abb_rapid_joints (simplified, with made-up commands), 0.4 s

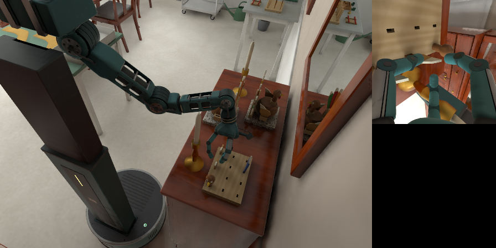R joints 74 40 67 -13 -90 125, 97 -527 107, -71 -2 -70, -62 49 61, 43, tips 0 -30 152, 26 15 152, -26 15 152. Torso joints 775. Base. Camera -432 -580 899, 61 23 -76, 39 -92 3
MoveAbsJ [74.3,40.0,66.9,-13.2,-90.3,125.0], v10, fine, tool0;
g_MoveTo 42.8;
Set_thumb [0.0,-29.5,152.2];
Set_index [25.8,14.9,152.4];
Set_middle [-25.9,14.9,152.4];
Set_torso [775.4];
Set_base [0.0,0.0,0.0];

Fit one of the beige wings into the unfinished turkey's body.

MoveAbsJ [74.6,39.5,66.7,-13.1,-89.5,124.8], v10, fine, tool0;
g_MoveTo 35.0;
Set_thumb [0.0,-25.5,152.2];
Set_index [21.7,12.9,152.4];
Set_middle [-21.9,12.9,152.4];
Set_base [0.2,0.0,0.0];
